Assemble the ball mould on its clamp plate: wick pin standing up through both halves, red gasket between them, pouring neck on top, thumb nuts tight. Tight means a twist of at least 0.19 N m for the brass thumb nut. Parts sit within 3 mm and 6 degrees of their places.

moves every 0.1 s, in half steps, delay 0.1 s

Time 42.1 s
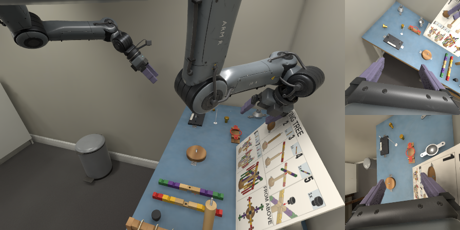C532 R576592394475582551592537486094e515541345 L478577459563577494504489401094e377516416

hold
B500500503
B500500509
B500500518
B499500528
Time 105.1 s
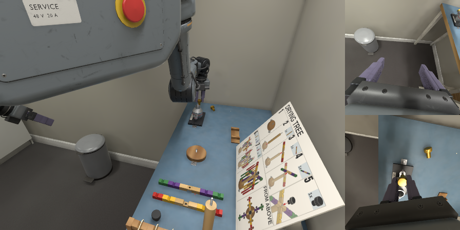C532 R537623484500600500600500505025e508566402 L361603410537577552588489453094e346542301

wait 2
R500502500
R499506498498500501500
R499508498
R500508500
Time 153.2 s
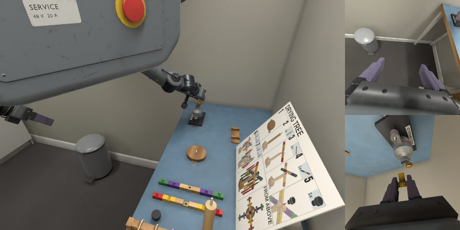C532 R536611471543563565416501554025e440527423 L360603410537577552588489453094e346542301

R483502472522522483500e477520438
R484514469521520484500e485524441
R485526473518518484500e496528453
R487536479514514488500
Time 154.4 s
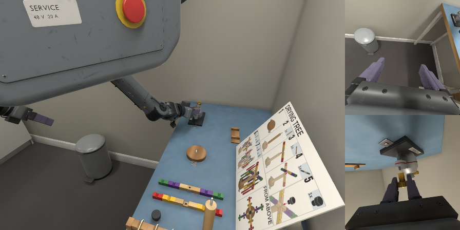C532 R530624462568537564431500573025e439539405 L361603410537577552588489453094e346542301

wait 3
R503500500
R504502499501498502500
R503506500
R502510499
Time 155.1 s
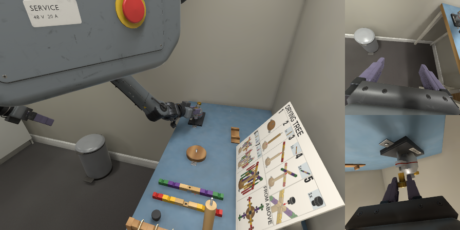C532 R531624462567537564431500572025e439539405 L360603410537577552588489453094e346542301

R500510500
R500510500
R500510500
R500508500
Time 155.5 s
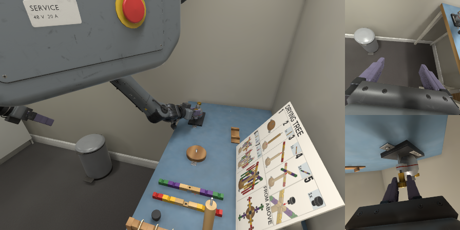C532 R531626462567537565431499572025e441541405 L361603410537577552588489453094e346542301

R500504500
R500500500500500500500
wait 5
R503500500500500500510
R503500500500500500508
hold
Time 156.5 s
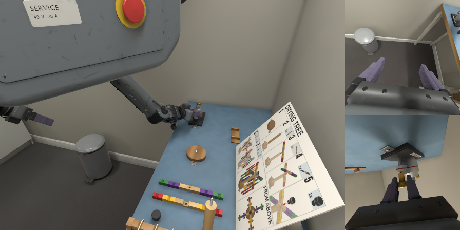C532 R531627462567536565431499572025e441541404 L360603410537577552588489453094e346542301

hold
hold
R498500501497498503500
R498502501491494508500
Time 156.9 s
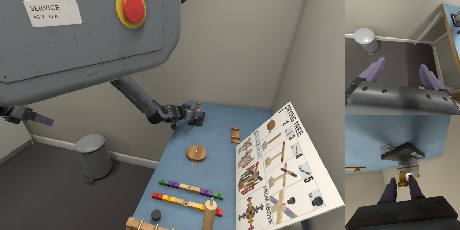C532 R531627462567536565431499572033e441541404 L361603410537577552588489453094e346542301

R497502503485490513500
R497502503482486519500
R497500503477482520500
R498500501476482518500
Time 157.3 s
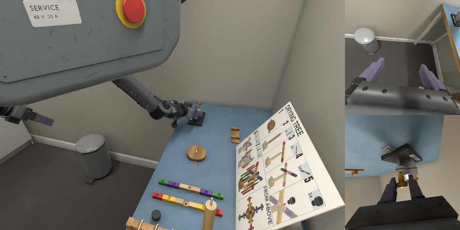C532 R531627462558549565426499567033e439539405 L360603410537577552588489453094e346542301

R497500503476482518500e500488521
R498502501475482520500
R498502501473482518500
R497502500472482517500
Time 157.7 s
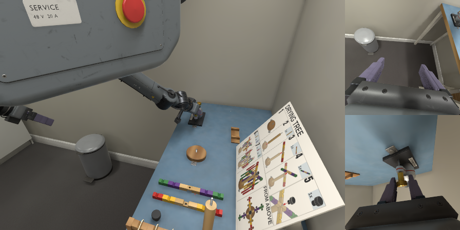C532 R530628462540568561417499556033e439537409 L360603410537577552588489453094e346542301

R499500498471482515500
R499498498469482514500
R499500498469482514500
R500500497471484512500
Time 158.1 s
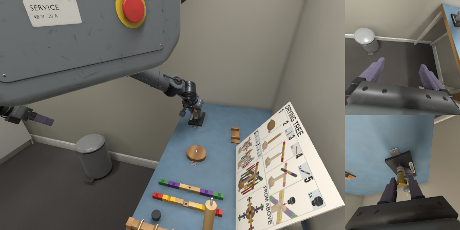C532 R530628462523584549410500544033e441537412 L361603410537577552588489453094e346542301

R499498496470484511500e541540501
R498500494470482511500
R499500496468482509500
R500500494467482508500
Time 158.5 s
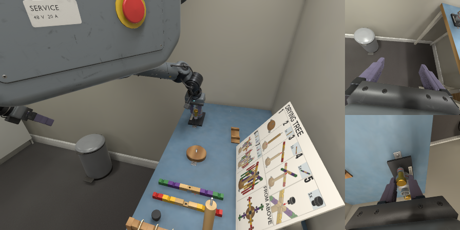C532 R529627462510594532405500531033e450545412 L360603410537577552588489453094e346542301

R500498494467482508500e568520544
R502496493468482506500e554496562
R503496495474486504500e536480559
R502498496481490503500e519476549
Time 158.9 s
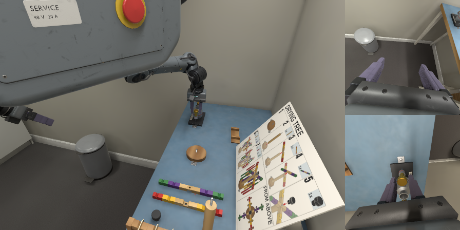C532 R530626461502600509402500517033e463550420 L361603410537577552588489453094e346542301

R499500496489494502500e509478537
R500500497494498502500
Re499486514
Re495484515
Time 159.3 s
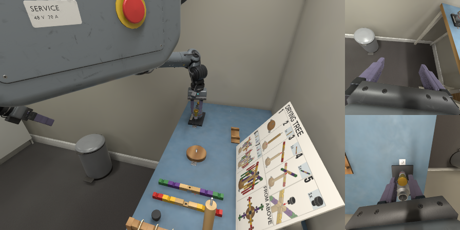C532 R530626461500600500401500512033e466546428 L361603410537577552588489453094e346542301

R498500501
hold
hold
hold
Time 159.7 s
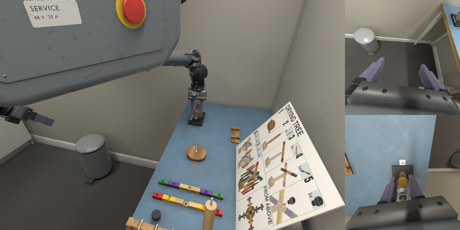C532 R530626460499600500401499513033e465544430 L361603410537577552588489453094e346542301

Re495492504
R499502498499494498500e491486508
R497500500499470498500e490478516
R500500500500444500500e491472524
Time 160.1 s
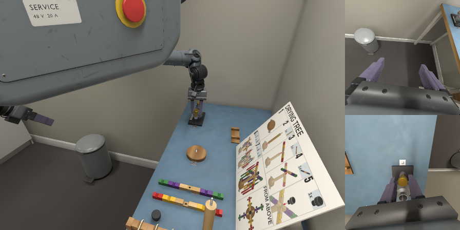C532 R529626460500600500401500511033e465542431 L360603410537577552588489453094e346542301

R500500500501432502500e495480518
R500500500500434500500
R500500500500460500500
R500500500500486500500
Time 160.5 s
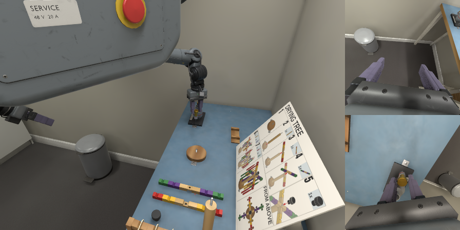C532 R529626460500600500406500465033e464539434 L361603410537577552588489453094e346542301

hold
R500500500500500500488
hold
hold
hold
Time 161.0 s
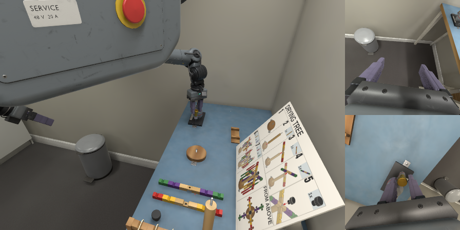C532 R529626460500600500409500459033e464540433 L361603410537577552588489453094e346542301

hold
hold
R500500500500508500500
R500500500500546500495
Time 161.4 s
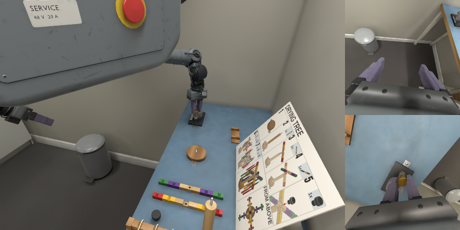C532 R529626460500600500408500460025e464540433 L361603410537577552588489453094e346542301

R500500500500588500500e494470524
R500500500500606500500e496446544
R500500500500608500500e500440548
R500500500500608500500
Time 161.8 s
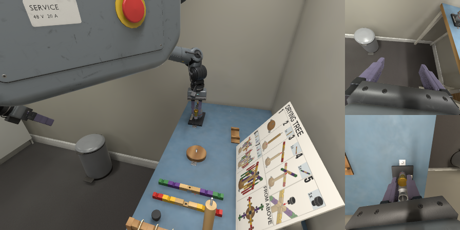C532 R529626460500600500403500524025e463533438 L360603410537577552588489453094e346542301

R500500500500608500500
R500500500500608500500
R500500500500608500500
R500500500500608500500
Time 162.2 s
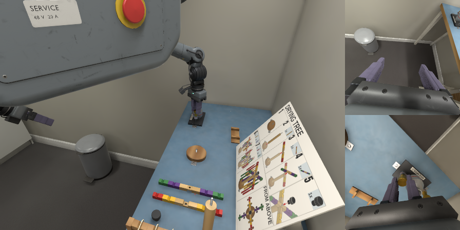C532 R529626460500600499452501588025e465524446 L361603410537577552588489453094e346542301

R500500500500608500500
R499500498500608500500
R499500498500608500500
R499500498500608500500
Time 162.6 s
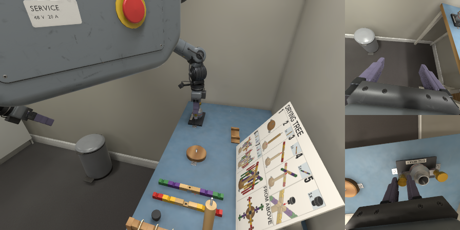C532 R529626460500600499533501595025e468516451 L361603410537577552588489453094e346542301

R499500498500610500500e515478514
R499500498500608500500e507494505
R499500498500608500500e501498502
R499500498500608500500e499502498
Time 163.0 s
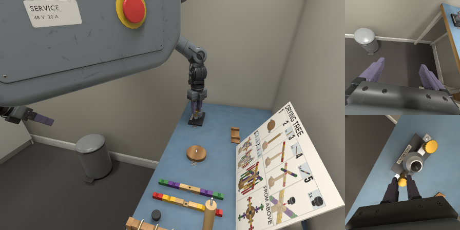C532 R529626460499600500592501540025e472511454 L361603410537577552588489453094e346542301

R499500498500608500500e497504497
R499500498500608500500e500500500
R499500498499610498500e501498502
R499500498497610500500e499502498
